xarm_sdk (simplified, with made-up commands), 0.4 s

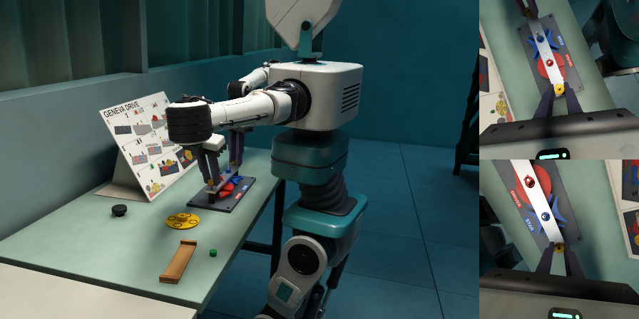R 333 -24 79, 0 0 -100, 95 -31 0, 25. L 276 210 89, 1 -35 -94, -100 0 -1, 25. Base. Camera -387 1173 541, 48 -82 -31, -86 -51 3
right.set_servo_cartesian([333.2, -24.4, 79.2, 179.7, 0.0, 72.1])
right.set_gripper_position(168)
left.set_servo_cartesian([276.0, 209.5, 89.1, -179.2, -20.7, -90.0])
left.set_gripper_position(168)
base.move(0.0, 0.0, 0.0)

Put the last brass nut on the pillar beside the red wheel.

right.set_servo_cartesian([333.0, -24.2, 79.2, 179.8, 0.0, 72.1])
right.set_gripper_position(0)
left.set_servo_cartesian([275.1, 211.4, 86.1, -179.7, -20.2, -89.9])
left.set_gripper_position(3)
